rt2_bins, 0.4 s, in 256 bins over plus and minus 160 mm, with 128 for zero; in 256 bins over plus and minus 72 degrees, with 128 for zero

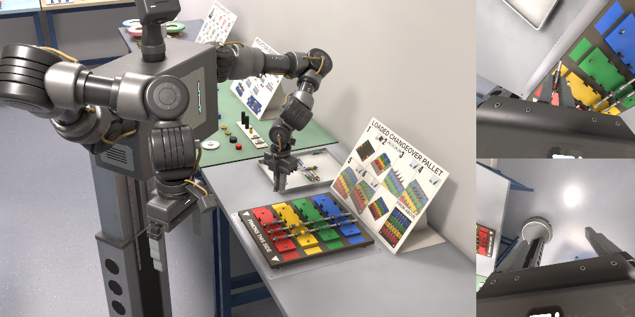R 452 -445 462, 0 0 -100, 0 -100 0, 110. L 256 351 99, 0 0 -100, 97 -22 0, 13. Base. Camera 977 -1086 1107, -46 74 -49, 85 52 -1

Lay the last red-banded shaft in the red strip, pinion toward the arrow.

0 128 128 128 128 128 128 0 138 54 113 128 127 91 240 128 128 128
